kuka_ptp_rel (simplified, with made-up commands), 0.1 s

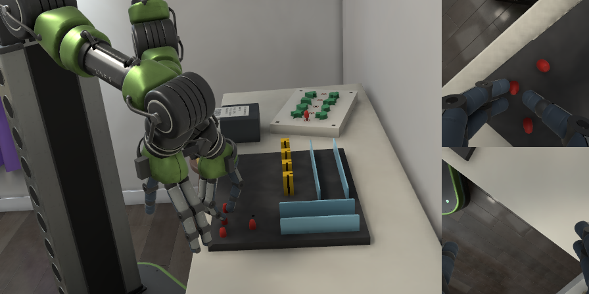R joints -8 58 18 6 -115 9, 666 -125 174, 0 0 -100, 100 0 0, 126, tips 0 -75 146, 12 74 147, -12 74 147. L joints -26 21 63 -36 -103 -64, 537 72 54, 0 0 -100, -4 100 0, 14, tips 0 16 145, 12 -15 147, -12 -15 146. Torso joints 744. Base. Camera 1334 -499 656, -73 53 -42, 63 77 -11

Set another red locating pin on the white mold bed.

L: PTP_REL {A1 0.03, A2 0.12, A3 -0.67, A4 0.07, A5 0.47, A6 0.31}
L: GRIP(14.3)
